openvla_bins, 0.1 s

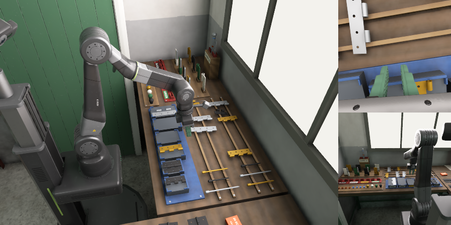R 87 87 1161, 14 75 64, 11 64 -76, 21. Base. Camera 881, -2 -77 -64

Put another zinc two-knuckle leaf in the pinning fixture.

140 120 138 127 126 134 48 128 128 128
